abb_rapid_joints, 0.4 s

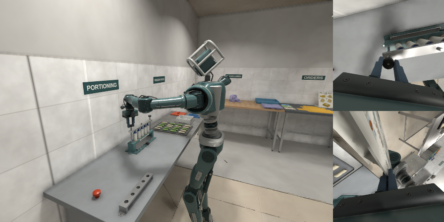R joints 56 121 -86 119 -50 92 -92, 109 -409 252, -40 61 -68, -87 -1 50, 2. L joints 86 39 -89 79 87 -88 -164, 546 229 225, 0 1 -100, -41 -91 -1, 29. Torso joints 488. Base. Camera -157 1169 638, 38 -89 -25, -92 -40 1
T_ROB_R: MoveAbsJ [56.2,121.0,-85.7,118.8,-50.1,91.6,-92.1], vmax, fine, tool0;
T_ROB_R: g_MoveTo 2.5;
T_ROB_L: MoveAbsJ [85.9,38.5,-88.9,78.8,86.8,-88.3,-163.7], vmax, fine, tool0;
T_ROB_L: g_MoveTo 29.0;
Set_torso [487.6];
Set_base [0.0,0.0,0.0];

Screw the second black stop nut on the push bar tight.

T_ROB_R: MoveAbsJ [56.3,121.4,-85.0,119.0,-49.7,92.4,-91.7], vmax, fine, tool0;
T_ROB_R: g_MoveTo 0.3;
T_ROB_L: MoveAbsJ [86.9,38.6,-89.5,78.7,87.6,-88.7,-113.1], vmax, fine, tool0;
T_ROB_L: g_MoveTo 44.0;
Set_torso [483.3];
